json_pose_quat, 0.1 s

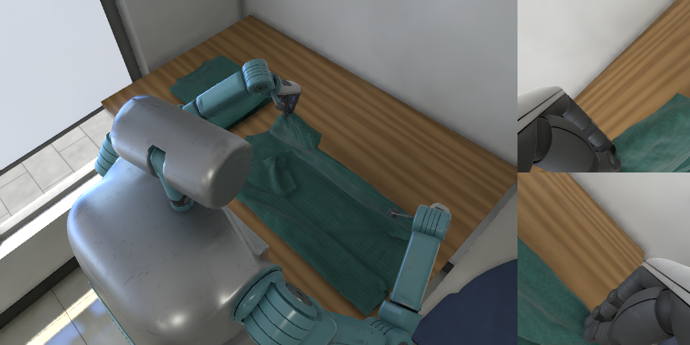R 571 -284 891, 0 0 -100, 100 4 0, 0, tips 17 40 125, 22 48 125, 5 49 126. L 564 218 998, 0 0 -100, -100 0 0, 0, tips 13 -38 125, 17 -51 125, 3 -49 126. Base. Camera -77 -389 1888, 38 46 -80, 72 -69 -6
{"right": {"position": [0.571, -0.284, 0.891], "rotation": [0.000, -0.695, -0.719, 0.001], "gripper": 0.000, "thumb": [0.017, 0.040, 0.125], "index": [0.022, 0.048, 0.125], "middle": [0.005, 0.049, 0.126]}, "left": {"position": [0.564, 0.218, 0.998], "rotation": [0.000, -0.706, 0.708, 0.001], "gripper": 0.000, "thumb": [0.013, -0.038, 0.125], "index": [0.017, -0.051, 0.125], "middle": [0.003, -0.049, 0.126]}, "base": [0.000, 0.000, 0.000]}

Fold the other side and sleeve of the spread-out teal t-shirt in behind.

{"right": {"position": [0.586, -0.284, 0.891], "rotation": [-0.001, -0.695, -0.719, 0.000], "thumb": [0.017, 0.059, 0.118], "index": [0.020, 0.039, 0.121], "middle": [0.005, 0.042, 0.122]}, "left": {"position": [0.580, 0.218, 0.998], "rotation": [0.001, -0.707, 0.708, 0.000], "thumb": [0.017, -0.059, 0.118], "index": [0.019, -0.037, 0.120], "middle": [0.004, -0.044, 0.123]}, "base": [-0.013, 0.000, 0.002]}
